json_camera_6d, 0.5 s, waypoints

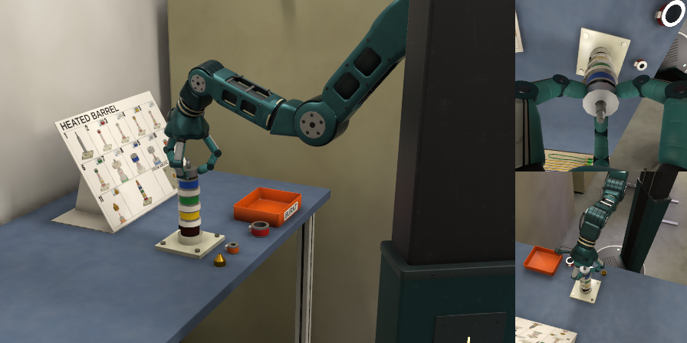R -157 9 1475, 0 95 32, 74 22 -64, 39, tips 0 -28 136, 24 14 136, -24 14 136. Base. Camera 652, 0 -95 -32
{"arm": {"position": [-0.157, 0.009, 1.475], "rotation": [0.677, -0.232, 0.698, 0.736, 0.219, -0.641], "gripper": 0.039, "thumb": [0.000, -0.028, 0.136], "index": [0.024, 0.014, 0.136], "middle": [-0.024, 0.014, 0.136]}, "base": [0.000, 0.000, 0.000]}

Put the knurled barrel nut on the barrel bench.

{"arm": {"position": [-0.158, 0.009, 1.475], "rotation": [0.981, 0.063, -0.186, -0.196, 0.305, -0.932], "gripper": 0.043, "thumb": [0.000, -0.030, 0.136], "index": [0.026, 0.015, 0.136], "middle": [-0.026, 0.015, 0.136]}, "base": [0.000, 0.000, 0.000]}
